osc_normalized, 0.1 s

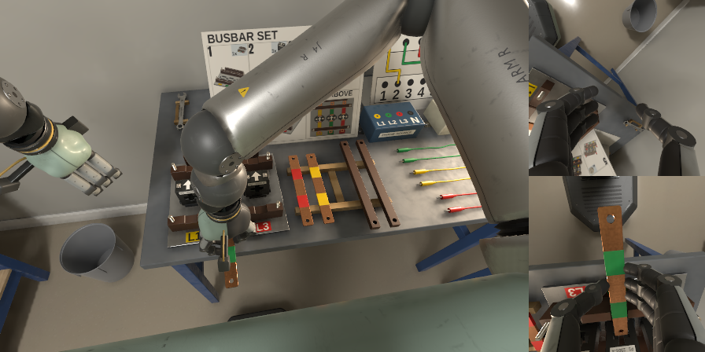R 333 36 57, 1 6 -100, 0 100 6, 20, tips 0 -19 144, 23 18 146, 0 18 146, -23 18 146. L 477 279 174, 33 4 -94, 72 63 28, 54, tips 0 37 145, 23 -35 147, 0 -35 147, -23 -35 147. Base. Head -9 56. Camera 125 -9 593, 55 -9 -83, -16 -99 0

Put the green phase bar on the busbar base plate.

[0.035, 0.001, -0.003, 0.000, 0.000, 0.000, 0.93, 0.000, 0.000, 0.000, 0.000, 0.000, 0.000, 0.000, 0.000, 0.000, 0.000, 0.000, 0.000, 0.000, 0.000, 0.000, 0.000, 0.000, 0.000, 0.14, 0.000, 0.000, 0.000, 0.000, 0.000, 0.000, 0.000, 0.000, 0.000, 0.000, 0.000, 0.000, 0.000, 0.000, 0.000, 0.000, 0.000]
